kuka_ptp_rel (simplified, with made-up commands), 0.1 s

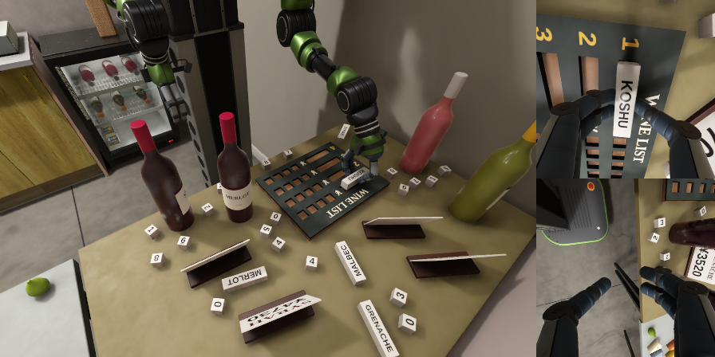R joints -2 -61 144 0 -104 2, 111 -222 1015, 33 -1 -95, 95 0 33, 37, tips 0 -28 146, 12 26 146, -12 26 146. L joints -13 -3 88 -12 -45 -162, 497 142 872, 1 0 -100, 100 0 1, 19, tips 0 17 144, 12 -19 146, -12 -19 146. Torso joints 800. Base. Camera 764 -370 1389, -57 41 -72, 58 81 -1

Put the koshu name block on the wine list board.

R: GRIP(37.5)
L: PTP_REL {A1 0.14, A2 -0.09, A3 0.02, A4 0.57, A5 0.22, A6 -0.92}
L: GRIP(3.9)
